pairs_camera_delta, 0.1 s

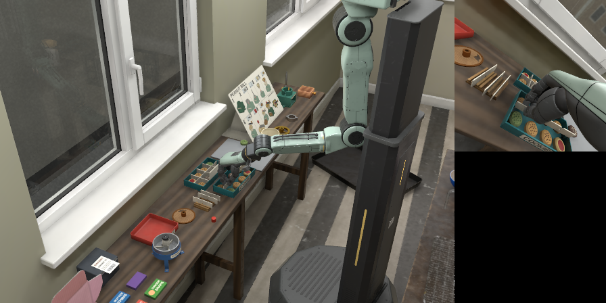R 3 124 2116, -8 80 60, -85 -37 38, 0, tips 20 49 148, 31 65 150, 9 65 149, -13 52 67. Camera 1321, -1 -83 -55

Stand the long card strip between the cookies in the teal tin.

position x=+1 y=-10 z=-7 rotation rx=-0.2 ry=+0.0 rz=+0.1 grip=+1 thumb thumb_x=+3 thumb_y=+23 thumb_z=-9 index index_x=-3 index_y=-11 index_z=-5 middle middle_x=-2 middle_y=-12 middle_z=-6 ring ring_x=+0 ring_y=+0 ring_z=+0
